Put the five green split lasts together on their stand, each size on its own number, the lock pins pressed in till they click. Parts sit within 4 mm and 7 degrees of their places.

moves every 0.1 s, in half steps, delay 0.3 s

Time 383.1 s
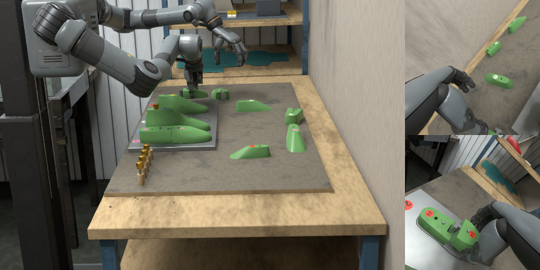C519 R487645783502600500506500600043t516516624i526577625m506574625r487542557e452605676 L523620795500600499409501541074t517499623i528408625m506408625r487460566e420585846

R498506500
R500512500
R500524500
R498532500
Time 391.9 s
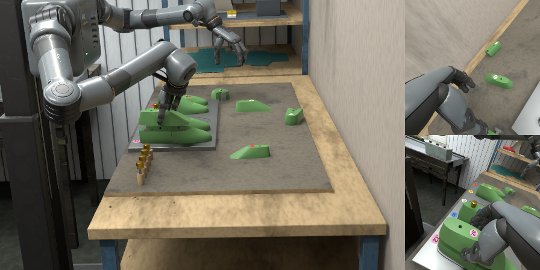C519 R464637684467594502505500600040t517517624i526572624m506575625r487542557e408602609 L523620795501600499409501541074t517499623i528408625m506408625r487460566e420585846

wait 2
R500502500
R498506500500500498500
R498508500
R498508500500502498500
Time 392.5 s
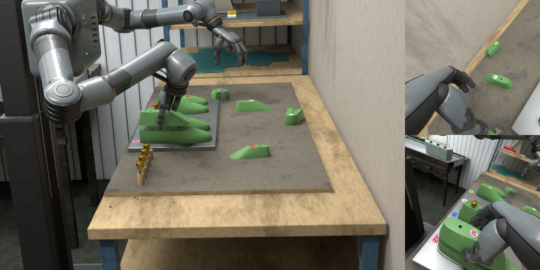C519 R464637684466594502505500600040t516517624i526572624m506575625r487542557e409602610 L523620795500600499409501541074t517499623i528408625m506408625r487460566e420585846

R500508500
R500506500
R500504502
R500502502
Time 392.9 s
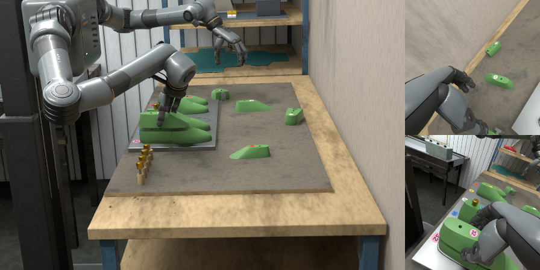C519 R463639684467595502506499600040t516517624i526572624m506575625r487542557e407602610 L523620795500600499409501541074t517499623i528408625m506408625r487460566e420585846

R500502500
R498502500t503519497m500490497r500501499
R498504500
R500504500
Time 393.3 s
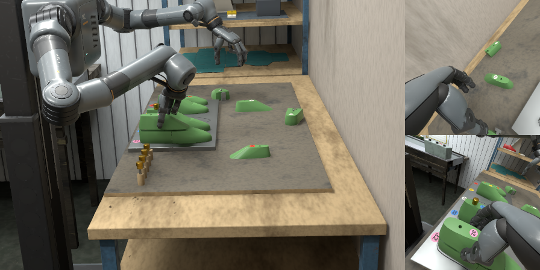C519 R464640684468595503506499600040t516517624i526572624m506575625r487542557e407603610 L523620795500600499409501541074t517499623i528408625m506408625r487460566e420585846

R500506500
R500506500
hold
hold
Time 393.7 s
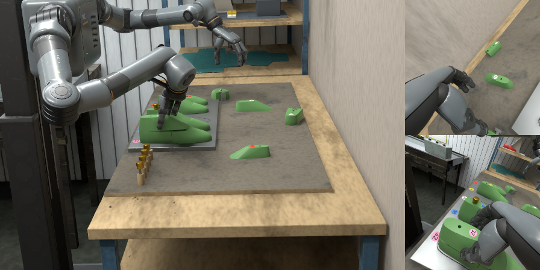C519 R464641684468595503506499600040t517516624i526572624m506575624r486543556e407603610 L523620795500600499409501541074t517499623i528408625m506408625r487460566e420585846

hold
hold
Rt501515498i499493499m500493498
Rt500505500i500498500m500497500
